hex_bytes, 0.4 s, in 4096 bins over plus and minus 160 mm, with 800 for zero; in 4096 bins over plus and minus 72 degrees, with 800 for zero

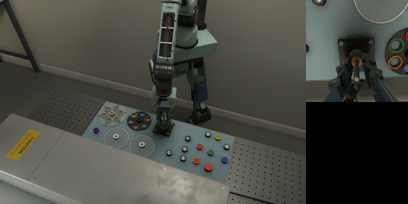R 25 888 715, 0 100 0, -99 0 15, 21. Camera 941, -2 73 68, 100 2 0

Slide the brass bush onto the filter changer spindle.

8018018B27FF807803C0D
